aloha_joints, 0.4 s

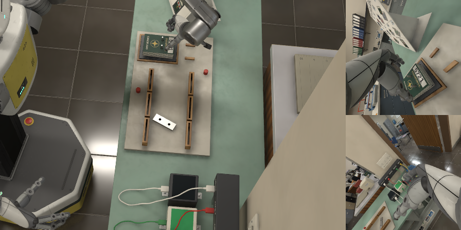R joints -8 59 65 125 -88 88 -92, 388 -430 373, 53 76 -37, 73 -64 -26, 104, tips 9 -10 133, 25 112 135, 7 113 135, -11 113 131. L joints 98 56 -120 73 -77 103 -67, 556 386 109, -49 -8 -87, 15 -99 1, 97, tips 9 5 134, 26 -108 135, 7 -108 136, -11 -43 70. Torso joints 704. Base. Camera 719 -833 1799, -4 46 -89, 97 22 7
[1.716, 0.985, -2.098, 1.276, -1.346, 1.799, -1.166, 0.93, 0.009, 0.005, 0.134, 0.026, -0.108, 0.135, 0.007, -0.108, 0.136, -0.011, -0.043, 0.070, -0.135, 1.033, 1.134, 2.185, -1.530, 1.540, -1.608, 1.00, 0.009, -0.010, 0.133, 0.025, 0.112, 0.135, 0.007, 0.113, 0.135, -0.011, 0.113, 0.131, 0.704, 0.000, 0.000, 0.000]

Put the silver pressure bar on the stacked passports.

[1.718, 0.979, -2.097, 1.278, -1.346, 1.801, -1.162, 0.92, 0.009, 0.004, 0.134, 0.026, -0.106, 0.135, 0.007, -0.106, 0.136, -0.011, -0.044, 0.071, -0.135, 1.033, 1.134, 2.185, -1.530, 1.540, -1.608, 1.00, 0.009, -0.010, 0.133, 0.025, 0.112, 0.135, 0.007, 0.113, 0.135, -0.011, 0.113, 0.131, 0.704, 0.000, 0.000, 0.000]
